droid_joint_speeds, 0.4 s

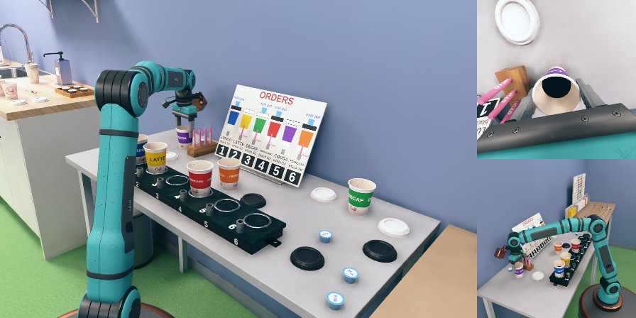R joints -58 14 86 0 79 35, 454 629 70, 0 0 -100, -39 92 0, 74. Base. Camera 60 -871 572, 37 85 -37, 92 -39 2

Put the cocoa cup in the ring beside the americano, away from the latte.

[0.01, -0.03, -0.17, 0.00, 0.20, -0.01, 0.42, 0.000, 0.000, 0.000]
